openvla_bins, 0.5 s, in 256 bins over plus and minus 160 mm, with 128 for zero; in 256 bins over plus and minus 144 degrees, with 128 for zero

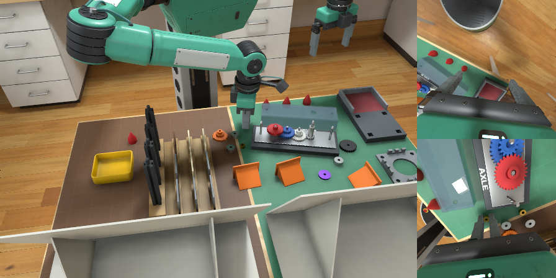R 109 -48 1002, 4 73 68, -17 68 -71, 13. L 363 -277 1034, 4 73 68, 90 -32 29, 110. Camera 673, -5 -73 -68

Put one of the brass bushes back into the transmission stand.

163 106 76 128 128 128 0 128 128 128 128 128 128 255
